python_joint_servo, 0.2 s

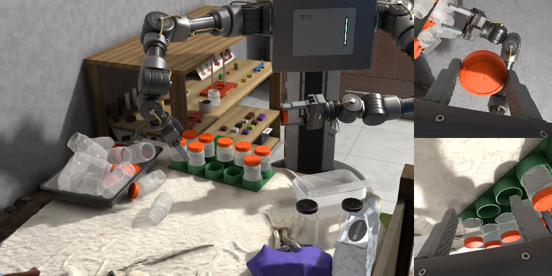R joints 102 56 -130 74 -68 41 -8, 465 -486 152, -22 40 -89, -91 -42 4, 66. L joints 56 20 -90 110 5 -8 165, 443 -155 267, 18 -98 0, 32 5 95, 54. Torso joints 497. Base. Camera 1943 -280 923, -90 -7 -44, -6 100 -5
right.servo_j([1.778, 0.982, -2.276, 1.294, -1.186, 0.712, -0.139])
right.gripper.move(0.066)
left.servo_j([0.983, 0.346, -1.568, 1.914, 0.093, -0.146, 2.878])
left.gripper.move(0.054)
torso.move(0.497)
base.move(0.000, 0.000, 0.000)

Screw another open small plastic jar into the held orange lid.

right.servo_j([1.788, 0.985, -2.286, 1.297, -1.207, 0.576, -0.262])
left.servo_j([0.990, 0.346, -1.565, 1.921, 0.089, -0.153, 2.887])
left.gripper.move(0.045)
torso.move(0.493)
